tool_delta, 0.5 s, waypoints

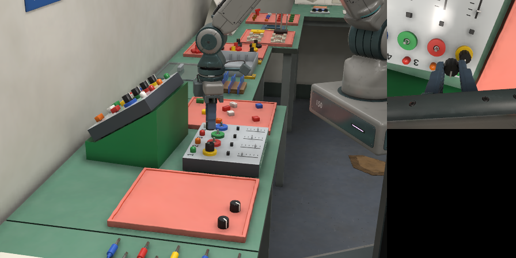R 45 523 1357, 0 100 0, 12 0 -99, 22. Base. Camera 1420, 0 37 93, 100 0 0

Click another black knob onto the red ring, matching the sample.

R513470528500500508478 B500500500
